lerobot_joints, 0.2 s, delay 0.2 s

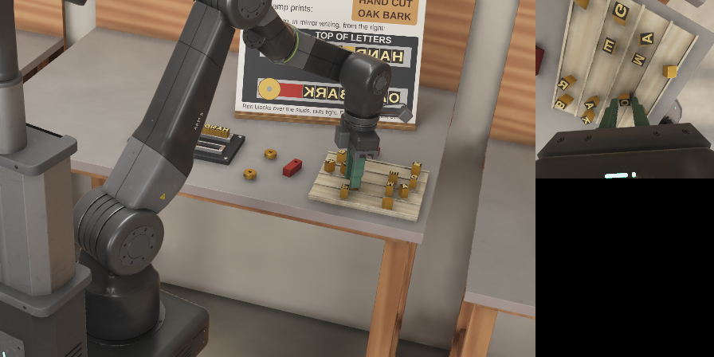R joints 17 39 77 0 63 31, 551 -221 884, 0 0 -100, -75 -66 0, 24. Torso joints 368. Camera -920 -749 1800, 77 38 -52, 48 -88 7
{"j1.pos": 17.3, "j2.pos": 39.2, "j3.pos": 77.3, "j4.pos": 0.1, "j5.pos": 63.3, "j6.pos": 31.4, "grip.pos": 22, "t1.pos": 368.3}

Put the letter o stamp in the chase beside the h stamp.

{"j1.pos": 17.3, "j2.pos": 39.2, "j3.pos": 77.4, "j4.pos": 0.1, "j5.pos": 63.4, "j6.pos": 31.4, "grip.pos": 11, "t1.pos": 368.4}
